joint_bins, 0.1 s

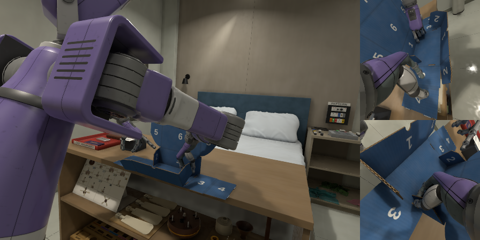R joints 94 28 -79 75 73 -68 -50, 579 -107 832, 21 -39 -89, 2 92 -40, 0, tips 19 38 124, 21 53 120, 5 48 115, -11 108 121. L joints 91 55 -72 97 85 -60 -21, 515 194 887, -6 11 -99, -52 84 12, 82, tips 15 -11 124, 21 -57 125, 3 -158 96, -12 -68 122. Torso joints 427. Base. Camera -211 -473 1192, 86 48 -15, 49 -87 6

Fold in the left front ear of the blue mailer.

128 128 128 128 128 128 128 0 128 128 128 128 128 128 128 128 128 128 128 128 118 143 132 136 137 140 115 216 128 128 128 128 128 128 126 129 131 128 128 128 128 128 128 128
